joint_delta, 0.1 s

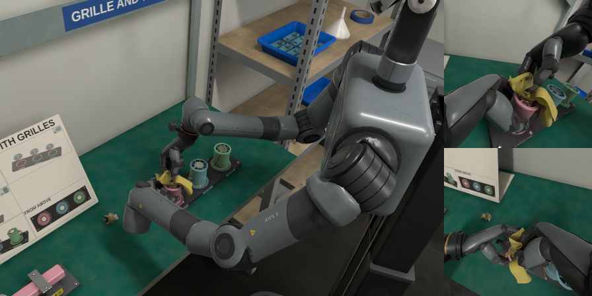R joints 14 14 -27 99 27 -84 73, 523 -54 114, -30 61 -74, 75 -32 -57, 0, tips 21 53 117, 25 65 125, 6 46 122, -14 43 56. L joints 34 17 -41 57 105 -51 -20, 530 -51 56, -50 -67 -55, -80 60 0, 48, tips 16 -16 123, 27 -80 125, 6 -80 124, -13 -40 61. Torso joints 792. Camera 221 815 1042, 14 -75 -65, -96 -27 10

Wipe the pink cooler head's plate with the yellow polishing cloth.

R500496509490520502493500t499509496i499485495m500493496r500500500 L500500500499500500500485t502473494i499514498m500515497r500500498
